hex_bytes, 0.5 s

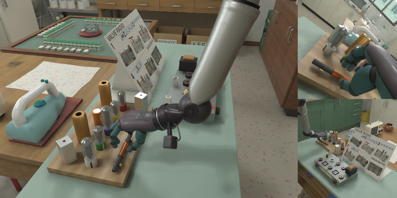R -78 469 465, -36 93 9, -90 -37 22, 25, tips 15 27 124, 24 67 125, 6 67 125, -10 40 66, -21 39 60. Base. Camera 525, -1 56 83, 100 1 0

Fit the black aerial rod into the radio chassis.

8037E0858800800800FFF81B8ED7B67F177F7E07F07927D28018047D38098097D3800800800
